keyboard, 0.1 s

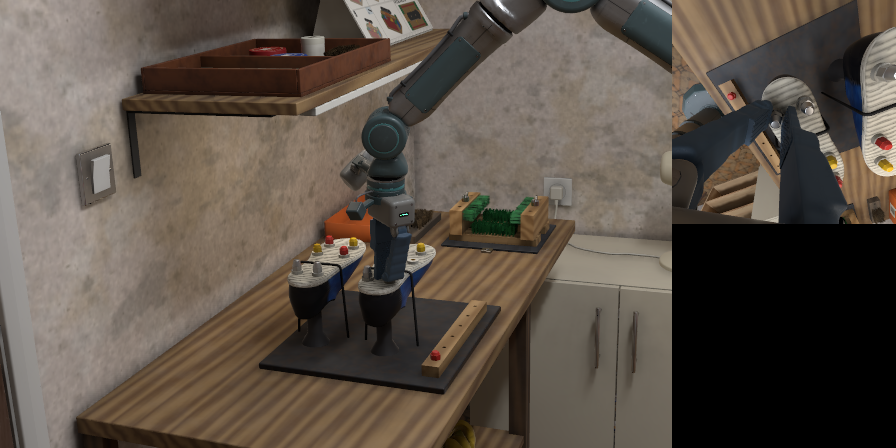R 56 572 1605, -4 100 6, -46 -7 89, 16. Camera 1557, -1 29 96, 100 5 0

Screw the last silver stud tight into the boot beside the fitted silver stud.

> e2 x8
